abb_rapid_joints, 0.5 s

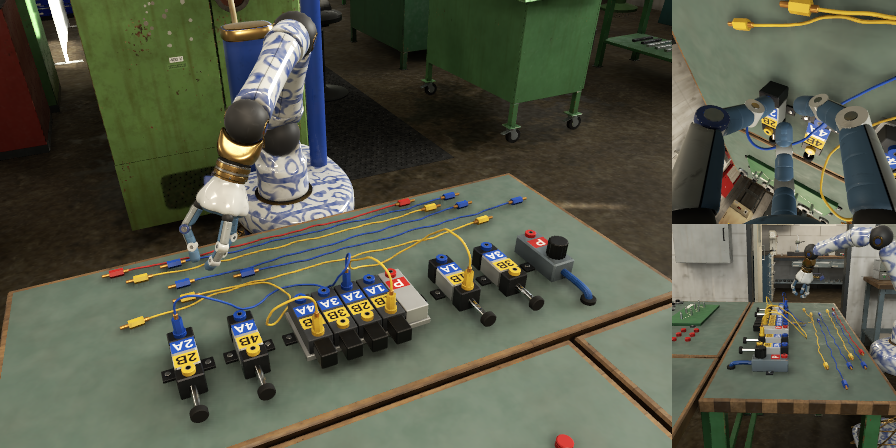R joints -10 27 -44 89 0 49 -92, 543 -286 133, 17 -44 -88, 45 83 -33, 22, tips 0 -19 147, 16 10 147, -16 10 147. Torso joints 432. Base. Camera 1383 -368 701, -79 31 -53, 39 92 -3
MoveAbsJ [-10.0,26.7,-43.9,88.9,-0.1,49.2,-92.0], vmax, fine, tool0;
g_MoveTo 22.2;
Set_thumb [0.0,-19.2,146.8];
Set_index [16.5,9.6,146.8];
Set_middle [-16.4,9.6,146.6];
Set_torso [431.5];
Set_base [0.0,0.0,0.0];

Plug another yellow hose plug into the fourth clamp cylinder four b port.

MoveAbsJ [-13.4,32.4,-49.7,97.8,-14.5,36.7,-102.2], vmax, fine, tool0;
g_MoveTo 22.1;
Set_thumb [0.0,-19.0,146.6];
Set_index [16.5,10.0,146.9];
Set_middle [-16.9,10.2,146.6];
Set_base [0.0,-0.1,0.0];
